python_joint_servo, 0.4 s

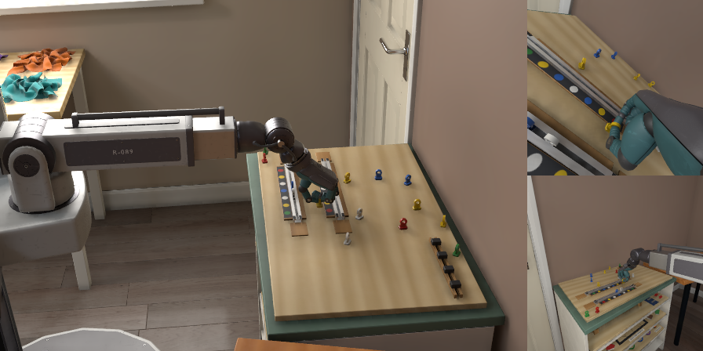R joints 11 88 77 -1 -55 2, 694 -115 819, -6 1 -100, 97 -22 -7, 0, tips 18 40 103, 20 54 103, 7 33 80, -8 30 72, -17 31 63. Torso joints 543. Base. Camera 150 -1560 1793, 23 84 -50, 96 -29 -3
arm.servo_j([0.196, 1.541, 0.077, -0.019, -0.961, 0.029])
arm.gripper.move(0.000)
arm.move_thumb(0.018, 0.040, 0.103)
arm.move_index(0.020, 0.054, 0.103)
arm.move_middle(0.007, 0.033, 0.080)
arm.move_ring(-0.008, 0.030, 0.072)
arm.move_little(-0.017, 0.031, 0.063)
torso.move(0.543)
base.move(0.000, 0.000, 0.000)

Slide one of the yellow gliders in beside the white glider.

arm.servo_j([0.257, 1.591, 0.044, -0.013, -1.009, 0.018])
arm.move_thumb(0.020, 0.055, 0.094)
arm.move_index(0.023, 0.041, 0.093)
arm.move_middle(0.007, 0.032, 0.073)
arm.move_ring(-0.008, 0.028, 0.066)
arm.move_little(-0.016, 0.030, 0.060)
